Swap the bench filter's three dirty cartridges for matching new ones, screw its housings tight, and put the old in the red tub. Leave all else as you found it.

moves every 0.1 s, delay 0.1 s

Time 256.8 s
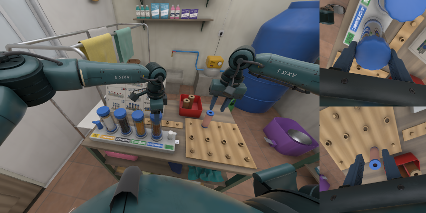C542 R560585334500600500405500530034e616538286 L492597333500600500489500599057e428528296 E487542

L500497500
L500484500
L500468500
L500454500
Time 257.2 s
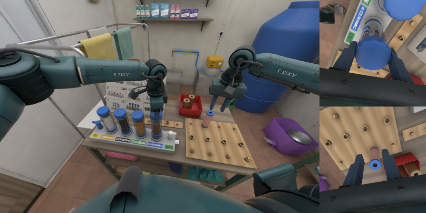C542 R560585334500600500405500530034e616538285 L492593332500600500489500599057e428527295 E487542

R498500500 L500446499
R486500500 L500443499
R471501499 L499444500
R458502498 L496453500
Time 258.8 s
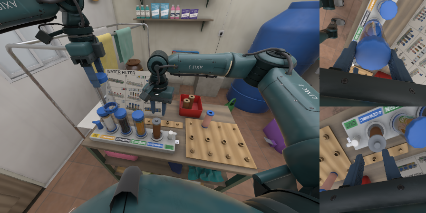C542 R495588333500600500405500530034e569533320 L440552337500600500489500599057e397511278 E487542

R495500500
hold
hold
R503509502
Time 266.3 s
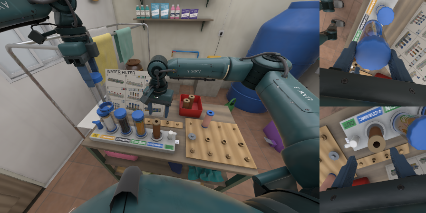C542 R495591333500600500405500530062e567535320 L437552337500600500489500599057e394512276 E487542

hold
hold
R501514501
R501527501
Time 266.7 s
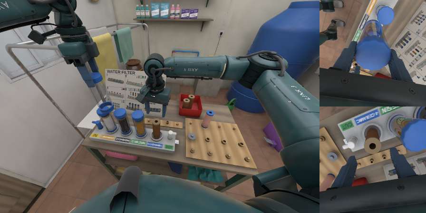C542 R493590333500600500405500530062e566535320 L437552337500600500489500599057e394512276 E487542

R501537500
R500539500
R500535500e498513501
R500525500
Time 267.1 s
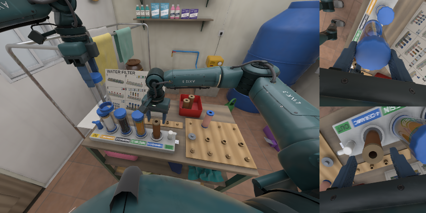C542 R493604334500600500405500530062e566542321 L437552337500600500489500599057e394512276 E487542

R500513500
hold
R500500500
R500500500500500500460
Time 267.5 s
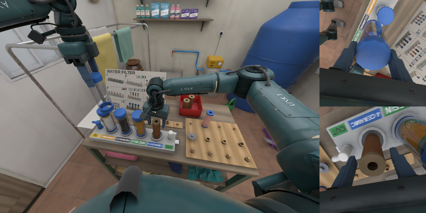C542 R493610334500600500405500530062e565544321 L437552337500600500489500599057e394512276 E487542

R500500500500500500460
R500500499500500500460
R500500499500500500460
R500500500500500500460
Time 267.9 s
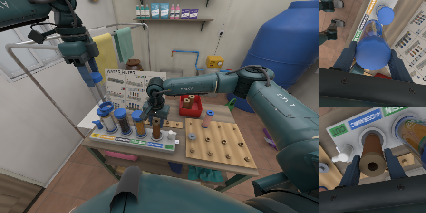C542 R493611333500600500405500530040e565544321 L437552337500600500489500599057e394512276 E487542

R500500500500500500490
R500500500500500500490
R500500500500500500490
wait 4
R500486500
R501472501
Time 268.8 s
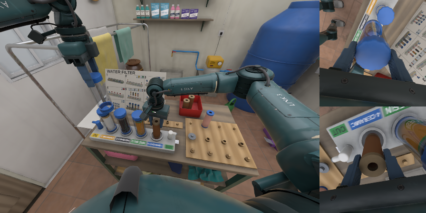C542 R493610333500600500405500530040e565544321 L437552337500600500489500599057e394512276 E487542

R503465503
R509466506
R519471514
R530476523
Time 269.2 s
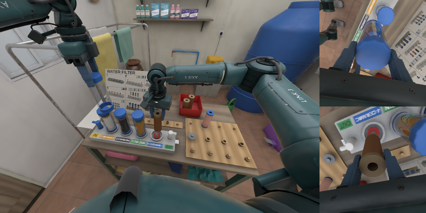C542 R496596335500600500405500530040e568538320 L437552337500600500489500599057e394512277 E487542

R538483528
R541488530
R541492530
R540493530
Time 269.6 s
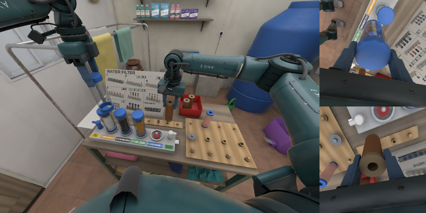C542 R512590347499600499405500530040e578536317 L437552337500600500489500599057e394512276 E487542

R541495530501500500500
R541496530e517496491
R542497530
R541497530
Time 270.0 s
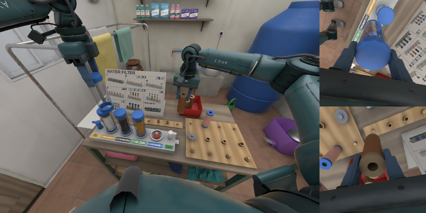C542 R530588359499600500405499530040e587536313 L437552337500600500489500599057e394512276 E487542

R541498531
R541497531
R541497530501500499500
R540497529
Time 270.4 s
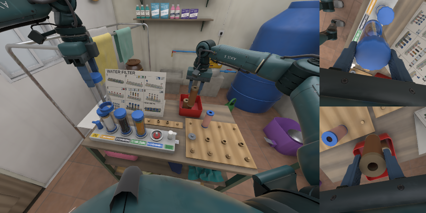C542 R547587371499600499405500530040e590536311 L437552337500600500489500599057e394512276 E487542

R533497524
R524498518
R513499510
hold
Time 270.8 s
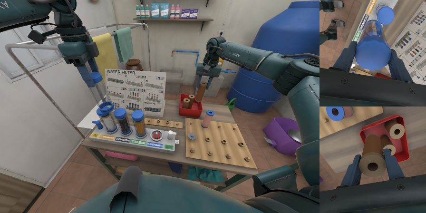C542 R560586380500600500405500530040e588536312 L437552337500600500489500599057e394512276 E487542

hold
hold
hold
R500510499
R500522499
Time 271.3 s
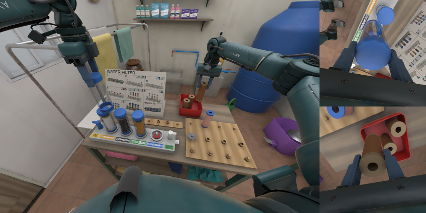C542 R561586381500600500405500530040e588536312 L437552337500600500489500599057e394512276 E487542

R500534499
R500541499
R500545500
R500545500
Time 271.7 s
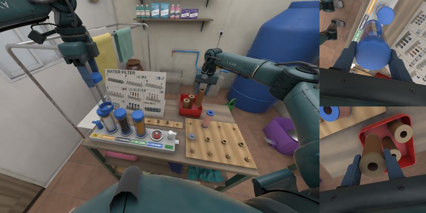C542 R561597380500600500405500530040e589542312 L437552337500600500489500599057e394512276 E487542

R500537500
R500528500
R499520500
R499515499
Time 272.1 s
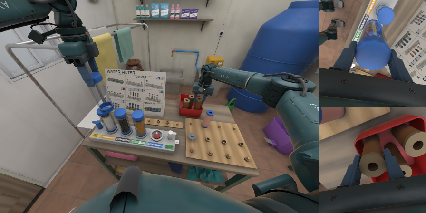C542 R561616380500600500405500530040e588549312 L437552337500600500489500599057e394512276 E487542

R500507500
hold
hold
hold
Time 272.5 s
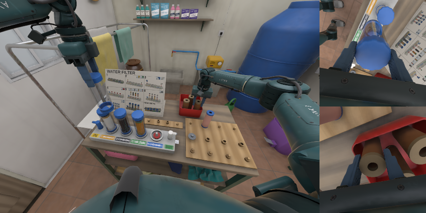C542 R561620380500600500405500530040e587550313 L437552337500600500489500599057e394512276 E487542

R500500499500500500512
hold
hold
hold
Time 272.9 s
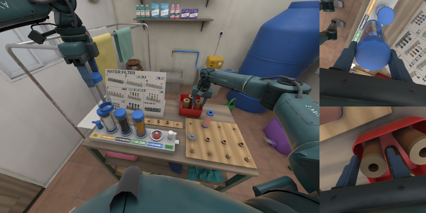C542 R561620380500600500405500530052e587550312 L437552337500600500489500599057e394512277 E487542

R500492500
R500479500
R501467499e505482499
R502462496
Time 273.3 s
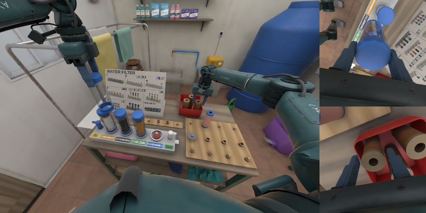C542 R561614380500600500405500530052e588549312 L437552337500600500489500599057e394512276 E487542

R505465486500500500510
R510473473
R515481461
R517489454
